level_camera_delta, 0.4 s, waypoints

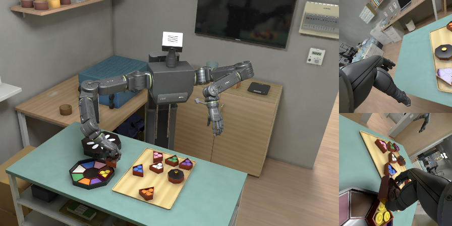R -237 1044 1389, 6 98 -19, 100 -6 2, 49, tips 12 8 104, 20 70 105, 5 70 105, -8 36 48, -18 35 43. L 279 908 1506, 0 100 0, -29 0 96, 81, tips 13 10 103, 18 -89 104, 3 -90 105, -11 -90 102, -24 -88 86. Base. Camera 1143, 3 48 88, 100 -6 0

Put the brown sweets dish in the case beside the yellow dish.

R467506515500458500486t501520497i499490499m500491499r500499501l500500500 L500500500
